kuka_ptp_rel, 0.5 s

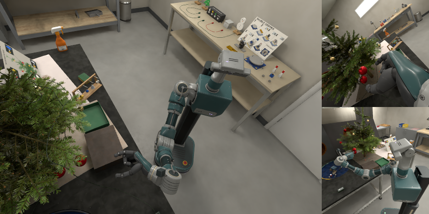R joints 61 5 -9 74 -86 -115 126, 589 -372 406, 37 -90 -24, -92 -39 3, 44, tips 15 6 125, 15 87 126, 6 44 74, -10 41 66, -22 39 59. Torso joints 679. Base. Camera 806 -261 1137, -61 0 -80, -19 97 15

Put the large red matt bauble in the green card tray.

PTP_REL {A1 1.54, A2 -1.35, A3 4.73, A4 -4.37, A5 -3.24, A6 0.19, A7 3.54}
GRIP(44.0)
